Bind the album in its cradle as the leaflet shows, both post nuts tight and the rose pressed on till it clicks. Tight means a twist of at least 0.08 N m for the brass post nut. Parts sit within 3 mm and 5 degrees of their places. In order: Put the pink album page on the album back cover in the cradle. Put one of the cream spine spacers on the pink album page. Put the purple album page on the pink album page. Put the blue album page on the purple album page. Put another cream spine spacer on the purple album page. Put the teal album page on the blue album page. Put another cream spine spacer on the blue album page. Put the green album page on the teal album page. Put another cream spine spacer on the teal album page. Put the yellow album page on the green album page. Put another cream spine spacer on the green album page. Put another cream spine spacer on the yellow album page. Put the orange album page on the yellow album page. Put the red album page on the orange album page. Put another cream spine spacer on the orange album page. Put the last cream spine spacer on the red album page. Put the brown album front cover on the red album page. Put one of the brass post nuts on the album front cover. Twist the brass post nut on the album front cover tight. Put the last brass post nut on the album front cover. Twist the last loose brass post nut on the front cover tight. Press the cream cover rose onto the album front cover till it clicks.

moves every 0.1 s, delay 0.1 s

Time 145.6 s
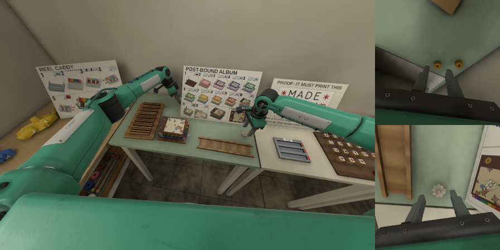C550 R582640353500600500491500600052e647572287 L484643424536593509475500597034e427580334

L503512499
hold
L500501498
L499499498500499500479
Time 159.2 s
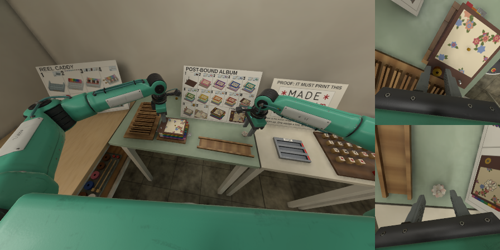C550 R582640354500600500491500600052e647572287 L468631368500600500521500402028e388578321

L499499499500500500485
hold
hold
hold
L499499499500504500500
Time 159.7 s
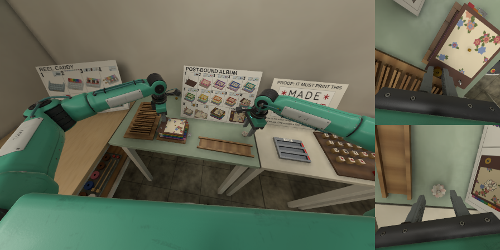C550 R582640354500600500491500600052e647572287 L468631368500600500521500402018e388578321

L499499499500523500500
L499499498501544500500
L499499498501553500500e499493501
L500499499500554500500
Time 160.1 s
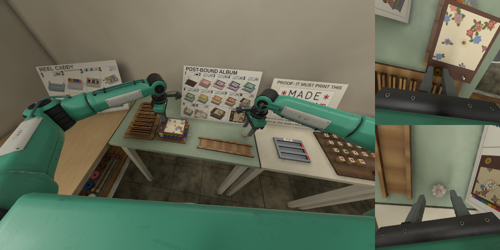C550 R582640354500600500491500600052e647572287 L468631368500600500486500401018e387577321

L500499499500554501500
L500499498500554500500
L499499498500554500500e501493502
L499499498500554500500
